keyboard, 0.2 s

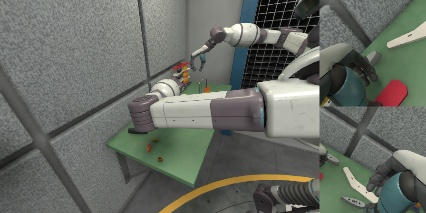R 259 298 1070, 1 100 1, -82 0 58, 25, tips 21 35 154, 33 81 155, 9 81 155. L 15 559 962, 0 100 -1, 64 -1 -77, 44, tips 21 -26 153, 34 -91 155, 9 -91 154. Base. Camera 1422, -4 49 87, 100 8 0

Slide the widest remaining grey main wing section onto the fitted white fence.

R> x1 L> a9 r2 w8 i1 q2 l1
